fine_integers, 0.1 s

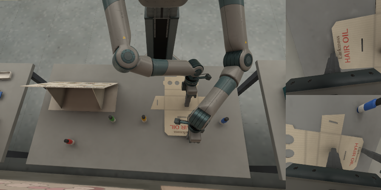R 538 158 866, 41 0 -91, 91 1 41, 0. L 729 160 871, 15 0 -99, -99 -1 -15, 0. Base. Camera 879 -19 1858, -37 -8 -93, -5 100 -6
53834,15771,86565,19741,20020,4240,0,72852,16009,87098,-21529,21358,-1606,0,0,0,0

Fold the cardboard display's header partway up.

53867,15720,86067,19754,20031,4204,0,72657,16086,88664,-21543,21383,-1578,0,1,9,3
